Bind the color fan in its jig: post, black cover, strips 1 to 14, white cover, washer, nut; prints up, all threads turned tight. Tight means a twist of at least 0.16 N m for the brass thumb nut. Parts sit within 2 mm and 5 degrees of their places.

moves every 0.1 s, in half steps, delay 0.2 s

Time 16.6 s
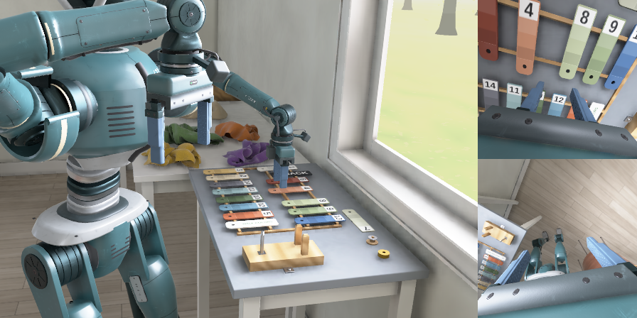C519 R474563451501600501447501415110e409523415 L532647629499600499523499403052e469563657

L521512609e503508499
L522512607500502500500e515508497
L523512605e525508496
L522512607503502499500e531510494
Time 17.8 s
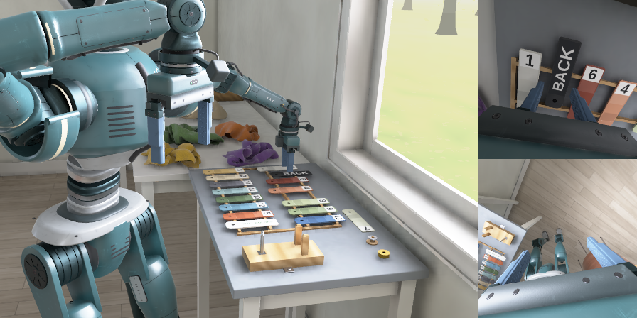C519 R474563451501600501447501415110e409523416 L544658686500600499521499402052e485569653

L500512496502500501494
L500522491
L501520494e490532497
L499514497e480552498
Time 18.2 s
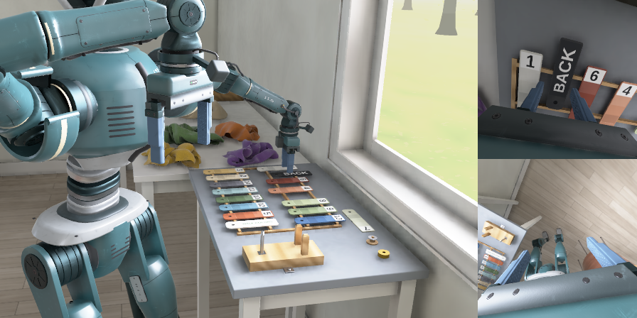C519 R474563451501600501447501415110e409523416 L544659685500600500521500402047e486570653

L498512499e486540497
hold
L500500500
L500498500500500500487
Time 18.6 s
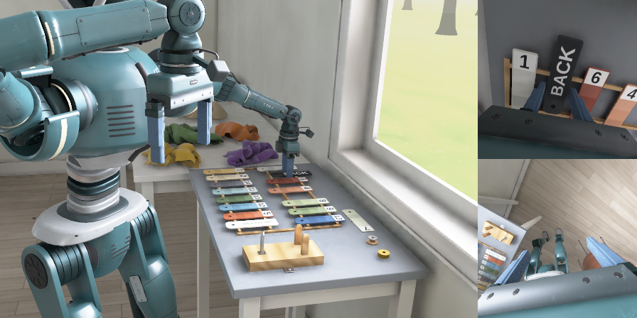C519 R474563451501600501447501415110e409523416 L544662684500600500521500402046e483577652

L500500500
hold
hold
hold
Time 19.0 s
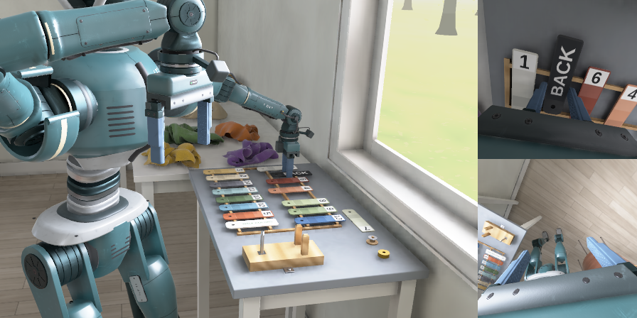C519 R474563451501600501447501415110e409523416 L544662684500600500521500402039e483577652

L500502500500500500493
L500502500500500500504
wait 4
L499482490
L498464476
L491462442
L487470410e446490515
